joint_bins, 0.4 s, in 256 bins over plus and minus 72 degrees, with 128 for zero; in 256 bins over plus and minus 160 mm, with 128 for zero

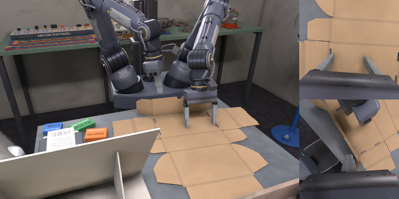R joints -14 20 15 101 -22 60 -26, 436 -68 101, 14 15 -98, 89 -46 6, 0. L joints -20 42 3 85 -34 49 38, 563 51 17, 28 -2 -96, -5 -100 0, 90. Torso joints 381. Base. Camera 1225 -289 495, -86 20 -47, 23 97 -1

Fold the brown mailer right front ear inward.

146 120 124 136 160 127 131 0 128 128 128 128 128 128 128 209 128 128 128 128
